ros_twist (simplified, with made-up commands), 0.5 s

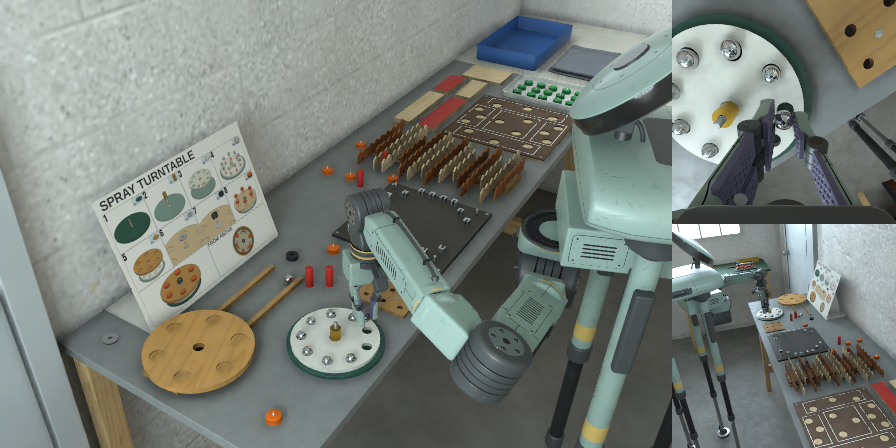R 565 67 65, 0 -1 -100, -87 -49 0, 18. Base. Camera 394 1103 992, 18 -81 -56, -98 -21 -1

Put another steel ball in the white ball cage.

twist: {linear: {x: -0.005, y: 0.001, z: -0.046}, angular: {x: 0.00, y: 0.00, z: 0.00}}
gripper: {position: 0.000}
cmd_vel: {linear: {x: 0.000, y: 0.000}, angular: {z: 0.000}}
